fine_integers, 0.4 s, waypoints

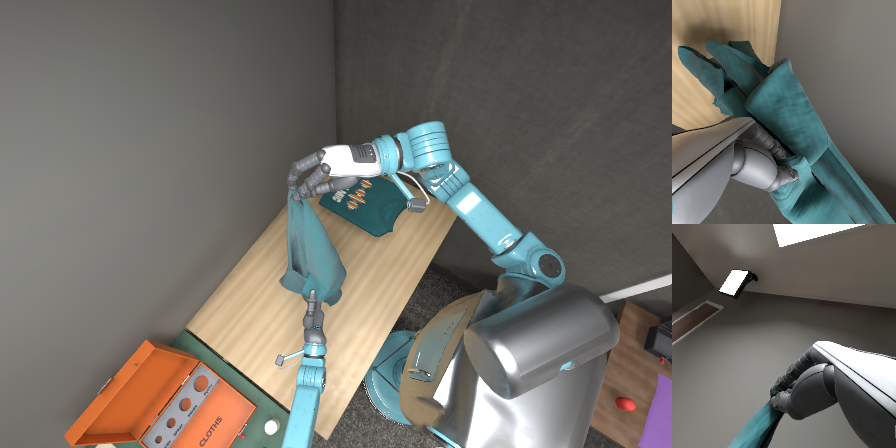R 488 13 915, 56 60 -58, 39 43 82, 0, tips 13 35 125, 21 48 125, 2 52 125. L 459 72 493, 33 -61 72, -34 63 70, 0, tips 16 -39 125, 21 -51 126, 4 -47 125. Base. Camera 279 205 1385, 25 -34 -91, -83 -55 -2
48836,1267,91465,9188,23507,12126,0,1337,3542,12463,2121,4800,12491,172,5175,12550,45919,7213,49346,7573,1924,4746,0,1597,-3934,12480,2142,-5109,12589,351,-4663,12529,0,0,0

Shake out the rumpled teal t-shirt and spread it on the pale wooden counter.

48908,457,90754,9165,23507,12084,0,2089,7853,10022,1770,2063,10875,518,3748,11720,45489,9071,50559,7913,1919,4585,0,2140,-8159,9940,1788,-2181,10919,550,-3335,11662,6,62,1
